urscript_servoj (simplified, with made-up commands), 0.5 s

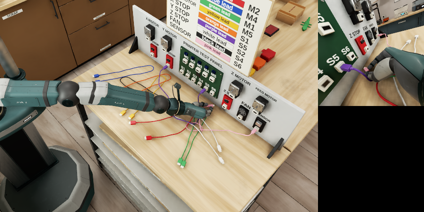R joints -51 87 25 0 72, 598 724 11, -2 88 -47, 100 3 0, 3, tips 16 34 124, 16 59 125, 6 44 67. Torso joints 610. Base. Camera 1023 33 1009, -45 42 -78, 69 73 -1
servoj([-0.8903, 1.5153, 0.4410, 0.0019, 1.2613])
rq_move(248)
set_thumb([0.016, 0.034, 0.124])
set_index([0.016, 0.059, 0.125])
set_middle([0.006, 0.044, 0.067])
set_torso([0.610])
set_base([0.000, 0.000, 0.0000])

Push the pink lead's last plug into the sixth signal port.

servoj([-0.8821, 1.4138, 0.5890, -0.0565, 1.2723])
rq_move(255)
set_thumb([0.015, 0.035, 0.123])
set_index([0.016, 0.057, 0.124])
set_base([0.000, 0.000, 0.0003])
